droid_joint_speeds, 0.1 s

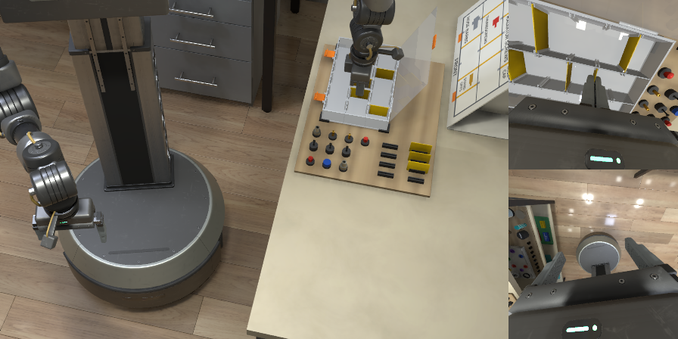R joints 25 -10 -26 87 7 -113 21, 519 -52 157, 0 0 -100, 0 -100 0, 110. L joints 15 91 -106 96 3 -9 -18, 64 649 49, 1 5 -100, 95 -30 0, 1. Torso joints 889. Base. Camera 1341 257 1554, -57 5 -82, 8 100 1

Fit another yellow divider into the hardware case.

[0.01, 0.00, 0.00, -0.01, 0.00, 0.00, 0.00, 0.00, -0.01, -0.03, 0.00, -0.02, 0.01, 0.00, 0.01, 1.00, 0.000, 0.000, 0.000, 0.00]
